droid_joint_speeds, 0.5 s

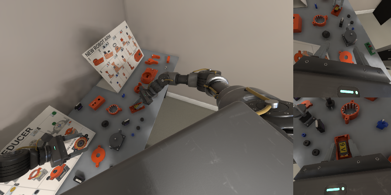R joints 51 39 -79 80 -43 18 -149, 507 -141 39, 0 78 -63, 100 0 0, 39. L joints 16 60 -33 130 -54 -5 -127, 361 198 160, 16 -75 -64, -98 -21 0, 74. Torso joints 779. Base. Camera 115 -32 713, 51 -25 -82, -44 -90 0

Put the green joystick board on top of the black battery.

[0.08, 0.07, 0.01, 0.62, -0.17, -0.22, 0.21, 0.64, 0.00, 0.00, 0.00, 0.00, 0.00, 0.00, 0.00, 0.33, 0.000, 0.000, 0.000, 0.000]
